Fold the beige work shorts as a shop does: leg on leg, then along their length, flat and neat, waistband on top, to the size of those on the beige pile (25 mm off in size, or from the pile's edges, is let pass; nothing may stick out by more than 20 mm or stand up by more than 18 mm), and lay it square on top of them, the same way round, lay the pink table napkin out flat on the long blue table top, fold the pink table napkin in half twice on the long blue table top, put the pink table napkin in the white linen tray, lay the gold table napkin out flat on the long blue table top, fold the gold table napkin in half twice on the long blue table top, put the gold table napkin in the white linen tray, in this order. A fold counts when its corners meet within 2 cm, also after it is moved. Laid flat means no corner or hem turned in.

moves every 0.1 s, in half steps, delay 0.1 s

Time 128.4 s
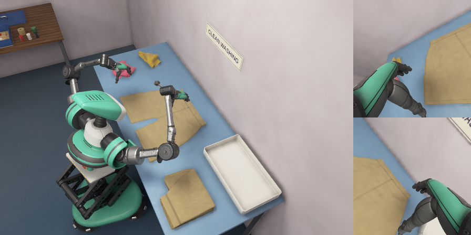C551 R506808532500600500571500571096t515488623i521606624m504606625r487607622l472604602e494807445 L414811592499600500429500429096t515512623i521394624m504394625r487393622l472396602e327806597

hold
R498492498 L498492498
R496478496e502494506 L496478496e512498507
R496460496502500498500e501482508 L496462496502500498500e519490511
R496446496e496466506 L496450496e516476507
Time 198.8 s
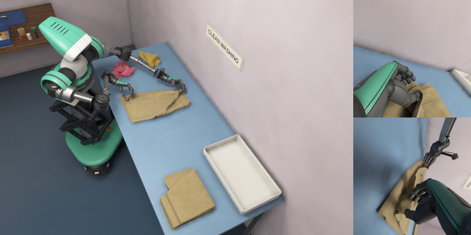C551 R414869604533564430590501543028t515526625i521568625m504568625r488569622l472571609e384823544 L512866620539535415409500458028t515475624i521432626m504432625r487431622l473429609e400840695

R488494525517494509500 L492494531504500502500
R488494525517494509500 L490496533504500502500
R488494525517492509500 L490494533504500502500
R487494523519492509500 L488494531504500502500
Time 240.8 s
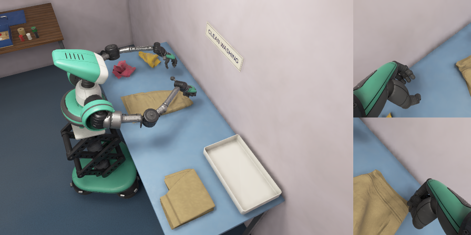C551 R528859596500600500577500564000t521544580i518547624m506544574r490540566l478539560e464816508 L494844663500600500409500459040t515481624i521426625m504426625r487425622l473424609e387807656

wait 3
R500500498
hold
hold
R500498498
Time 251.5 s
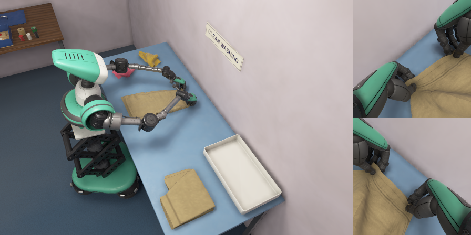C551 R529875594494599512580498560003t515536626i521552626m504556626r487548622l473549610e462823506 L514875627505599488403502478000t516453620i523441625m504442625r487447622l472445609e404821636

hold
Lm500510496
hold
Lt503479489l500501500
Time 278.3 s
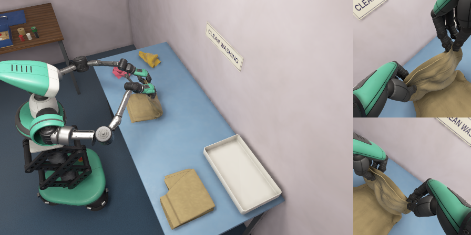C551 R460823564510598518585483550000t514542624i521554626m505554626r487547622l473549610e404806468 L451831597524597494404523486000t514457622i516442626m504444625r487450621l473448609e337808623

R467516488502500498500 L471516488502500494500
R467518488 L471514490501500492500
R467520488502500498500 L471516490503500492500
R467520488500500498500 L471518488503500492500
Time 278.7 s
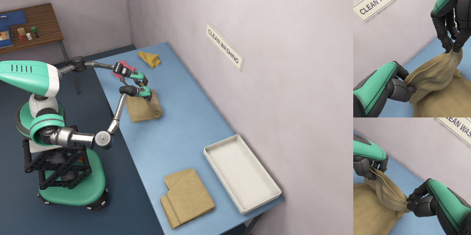C551 R453827561511598519584481550000t514542624i521554626m505554626r487547622l473549610e404809462 L445835595529596496405528487000t514457622i516442626m504444625r487450621l473448609e331812627

R469520488500500496500 L471520488501500492500e471510518
R469520490502500496500 L471520490501500492500
R471522490 L471520492503500492500
R471524490500500498500 L473522490503502492500
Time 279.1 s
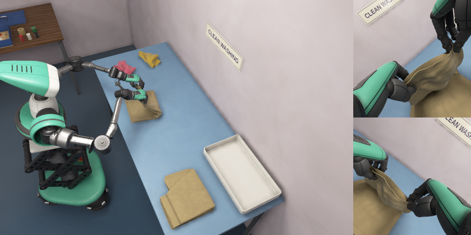C551 R447832559514597520584478550000t514542624i521554626m505554626r487547622l473549610e403812457 L439839593535594498407535487000t514457622i516442626m504444625r487450621l473448609e325815631

R471524490500500496500 L473522490503502492500
R471526490502500496500 L473524492503500492500
R473526490 L473524492503500492500
R473528490502500498500 L475524492503500492500
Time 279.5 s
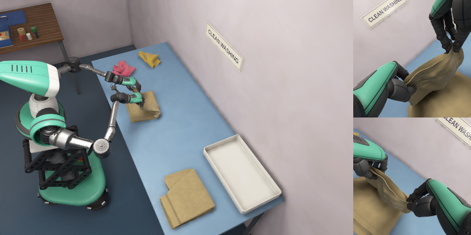C551 R441837557517596521583475549000t514542624i521554626m505554626r487547622l473549610e402814452 L434844591541591500409541489000t515457622i516442626m504444625r487450621l473448609e320818633

R473526490500500496500 L475524490501500492500
R473526490500500496500 L475524492501500492500
R473526490502500496500 L475526492503500492500
R475528490 L475526492503500492500
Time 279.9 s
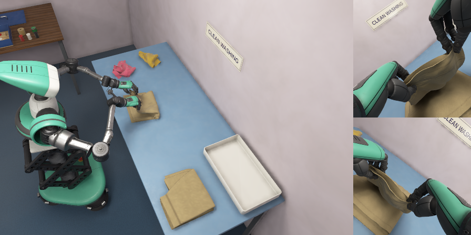C551 R436842555519596521583473549000t514542624i521554626m505554626r487547622l473549610e400817449 L430849589546589501412546489000t515457622i516442626m504444625r487450621l473448609e315822634

R475528490502500496500 L475526492503500492500
R473526492 L475524492503500492500
R473528492500500498500 L475524492503500492500
R475526490500500498500 L475524492503500492500
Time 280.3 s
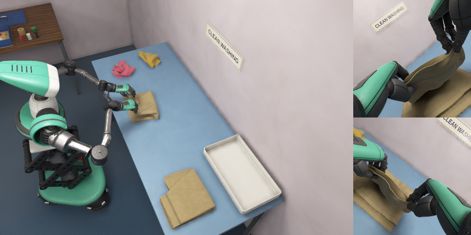C551 R430849553522595522582470549000t514542624i521554626m505554626r487547622l473549610e399820445 L424855588552585504415552491000t515457622i516442626m504444625r487450621l473448609e310827634

R473528490 L475524492503500492500e478512501
R473528490500500498500 L475526492502500494500e478510499
R475528490500500498500 L475526492502500494500e478512499
R475526492 L477524491503500492500
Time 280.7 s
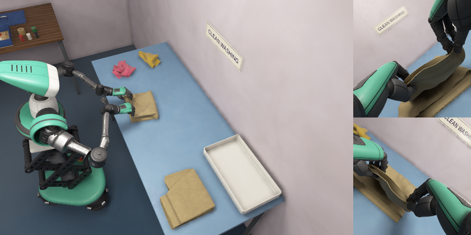C551 R425855551523595522581468549000t514542624i521554626m505554626r487547622l473549610e397823443 L419860586556582505418557492000t515457622i516442626m504444625r487450621l473448609e305830634

R475528492500500498500 L478524493503500492500
R479524491 L482522495503500492500
R484520495e502488494 L484518495502500494500
R488514497e514460497 L488512497502500496500
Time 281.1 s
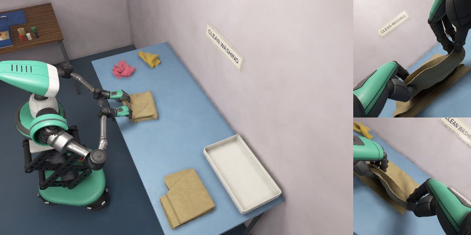C551 R421860550524594523581467549000t514542624i521554626m505554626r487547622l473549610e395825441 L416864585561579507421561493000t515457622i516442626m504444625r487450621l473448609e301833634

R494506496e514456499 L494506498
R498504496500500500500e508476497
hold
hold
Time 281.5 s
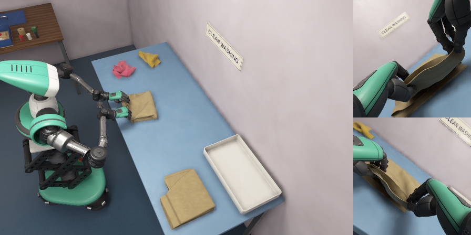C551 R419862549525594523581467549000t514542624i521554626m505554626r487547622l473549610e397819441 L414866584562578508422563493000t515457622i516442626m504444625r487450621l473448609e299834633

hold
hold
L498500500
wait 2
R496502498 L498500500500500498500
R496504496 L496502498
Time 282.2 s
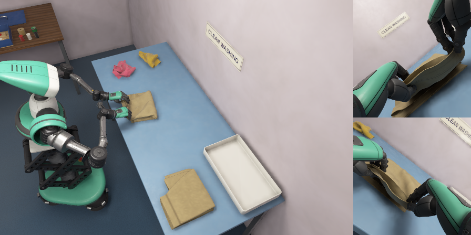C551 R419862549525594523581467549000t514542624i521554626m505554626r487547622l473549610e397819441 L414866584562578508422563493000t515457622i516442626m504444625r487450621l473448609e299834633

R494508494500500502500e500492496 L494504494500500498500
R492510493e502488496 L492506493502500498500
R491512491498500502500e502490496 L488508493502500496500
R489514491498500504500e500494496 L487510491
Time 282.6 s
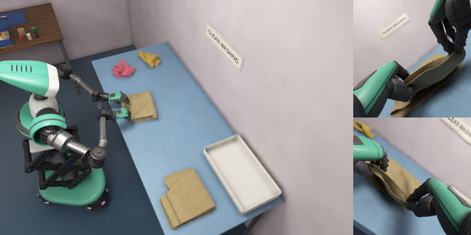C551 R418864549524594523581467549000t514542624i521554626m505554626r487547622l473549610e397818440 L413867583564577508423564494000t515457622i516442626m504444625r487450621l473448609e298835633

R491512491498500504500e500490498 L487508491500500496500
R489514491498500504500e502486498 L487510491502500496500
R489516491498500504500e502488500 L487512491502500496500
R489514491e502486500 L490510493
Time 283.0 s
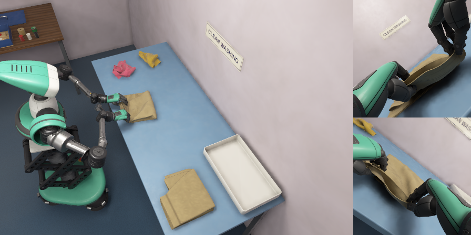C551 R416867547522595522582470549000t514542624i521554626m505554626r487547622l473549610e398816440 L411869581566575508425566494000t515457622i516442626m504444625r487450621l473448609e297837632

R492512493498500502500e504484500 L490508493500500498500
R493510492498500502500e504484502 L492506495500500496500
R494508494e502488502 L494506496
R496506496e502492502 L496504496
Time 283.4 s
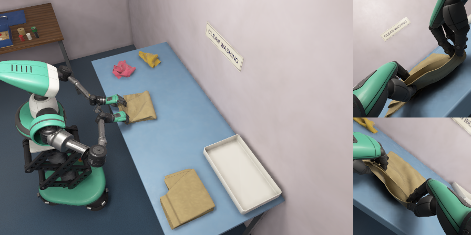C551 R415869545520596522582472549000t514542624i521554626m505554626r487547622l473549610e398813440 L409871580567574509426568494000t515457622i516442626m504444625r487450621l473448609e295839631

R498502498500500502500 L496500498
L498500500
hold
hold
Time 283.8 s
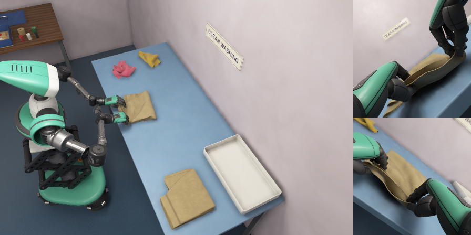C551 R414870545519596522583472549000t514542624i521554626m505554626r487547622l473549610e398812440 L408872579568573509427568494000t515457622i516442626m504444625r487450621l473448609e295839631

hold
Rt505533482i498478490 L500500500502498500500t504475487m501509496
R498500500t504524489i498484493m500492496r500502500l499503500 L498500498t503484493i504517494m501506497r500497500l500497500
R496500500498500502500t502504497i500501499m499501498r500510500l499508500 Lt501500500i504505498m501499499r500492500l498492500
Rt501499500i501500499m500500499r500507500l500506500 L498498498t500508502i503500499m500497500l499491500
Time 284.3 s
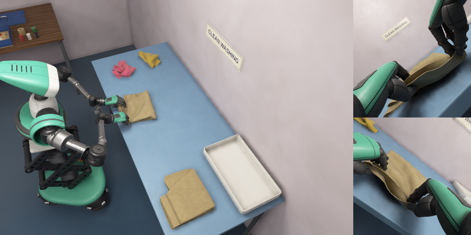C551 R414870545519596522583473549000t514542624i520554626m504554626r487548622l473549609e398812440 L408872579568573510427568494000t515457622i518442626m504444625r487450621l473448609e295839631

R498498500498502502500t502492500i501505499m500505499r501510500l500508500 Lt498513502i501495499m500493500r500489500l500490500
Rt502495501i500502499m500502500r500503500 L500500496t498509502i501497499m500496500r500496500l501496500
R498498500500500502500t501490500i500508499m500509500r500507500l500506500 L500500496t499511501i500492500m500493500r500492500l501493500
R498498500500500502500t500496500i500503500m500505500r500503500l500504500 L498500496t500503500i500497500m500498500r500497500l500497500
